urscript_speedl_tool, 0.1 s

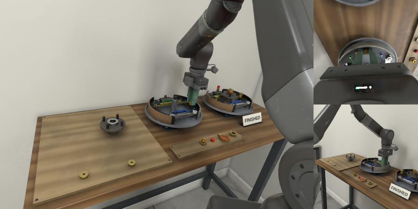R 185 325 737, -1 100 -1, 45 0 -89, 20. Base. Camera 386, 4 43 90, 100 -9 0

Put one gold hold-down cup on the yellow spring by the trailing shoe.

speedl(in_tool([-0.014, 0.005, -0.070, -0.01, 0.02, -0.04]), a=5)
rq_move(209)
set_base([0.000, 0.000, 0.00])
